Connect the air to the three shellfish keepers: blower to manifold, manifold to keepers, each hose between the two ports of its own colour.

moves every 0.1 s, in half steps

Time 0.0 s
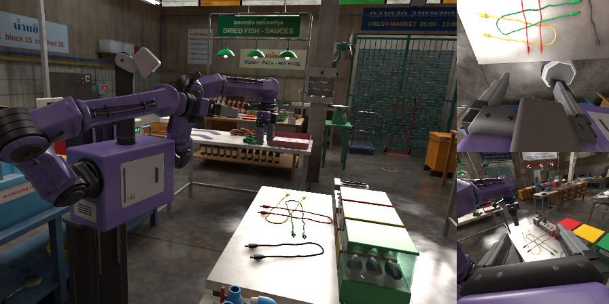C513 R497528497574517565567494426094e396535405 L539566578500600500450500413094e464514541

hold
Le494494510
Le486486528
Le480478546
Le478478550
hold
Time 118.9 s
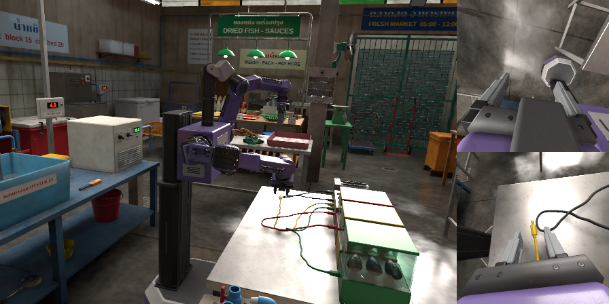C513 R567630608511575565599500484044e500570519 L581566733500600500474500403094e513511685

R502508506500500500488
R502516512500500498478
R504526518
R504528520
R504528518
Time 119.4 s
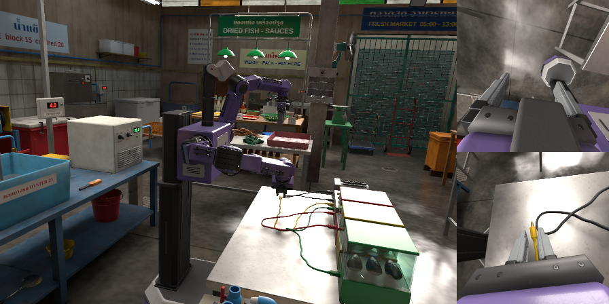C513 R568634611511575565599500484022e502571520 L581566733500600500474500403094e513511685

R500524514
R488518512
R478512508
R478510506
R486510502
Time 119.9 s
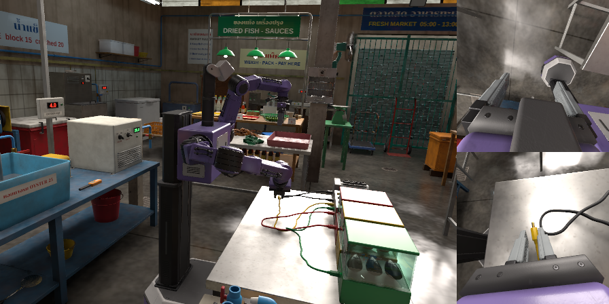C513 R565637613511575565599499483022e502572520 L581566733500600500474500403094e513511685

R492510502
hold
hold
hold
R500500500500500500478
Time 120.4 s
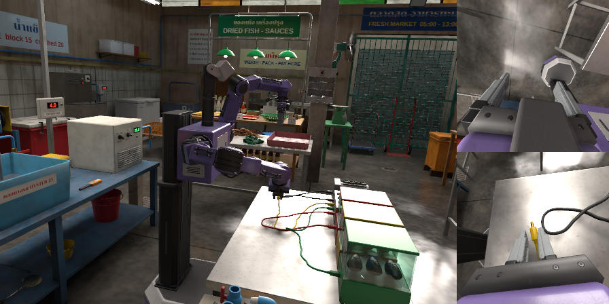C513 R564638613511575565599500484022e502572520 L581566733500600500474500403094e513511685

hold
hold
hold
R500496500
R498476494500504500500
R496450486500508500500
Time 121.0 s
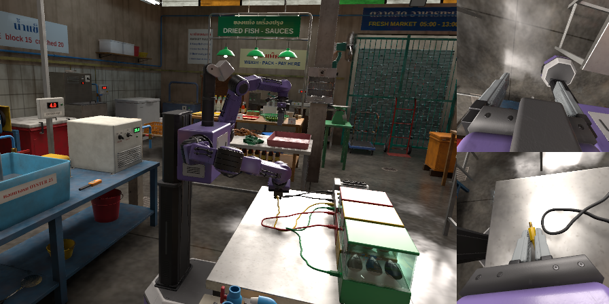C513 R565637613512575565598500483014e502572520 L581566733500600500474500403094e513511685

R490420470500520500500
R482404450500530500500
R473416428500540500500
R465438408500546500500
R459468394500548502500
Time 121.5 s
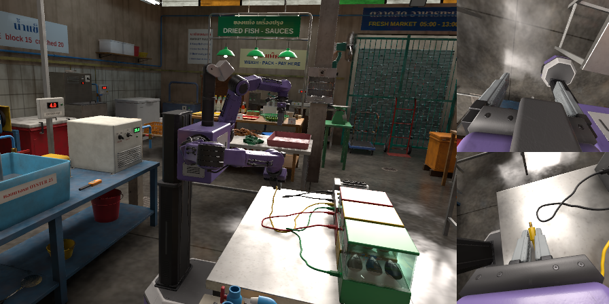C513 R560622601526575561592499461014e486567514 L581566734500600500474500403094e513511685

R457486386500550502500
R455496382500550502500
R457500380500552500500
R463502378500552500500
R471502374500552500500
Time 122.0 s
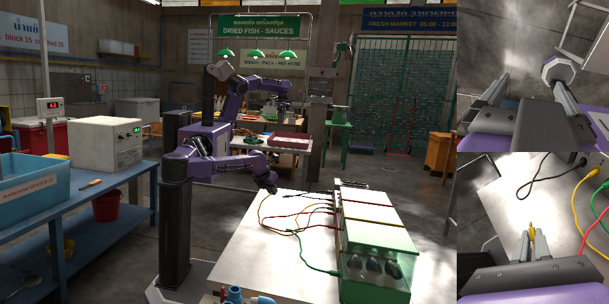C513 R553621578545575549574499433014e457577509 L581566733500600500474500403094e513511685

R481504370500552502500
R493504364500552502500 L500500500
R503504360498552502500
R515504354498552502500
R525504350498552500500
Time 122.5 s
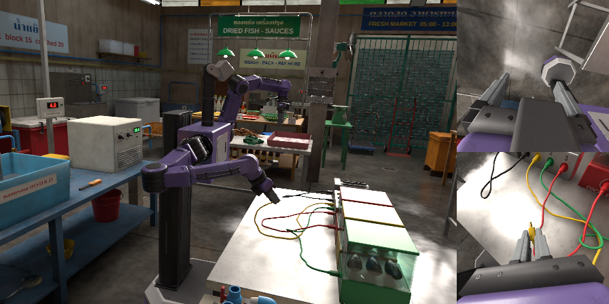C513 R552621552558575531547500412014e440589514 L581566733500600500474500403094e512511685

R535506348500552500500
R545506348500552500500
R551504348498550500500
R557504350498548500500
R559504350498548500500
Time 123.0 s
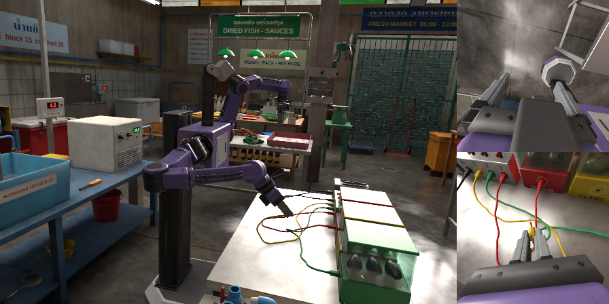C513 R561622523565575511515500401014e441588513 L581566733500600500474500403094e512511685

R561504350498548500500
R561506352498548500500
R561508358498546500500
R561516368498544500500
R561532394498540500500
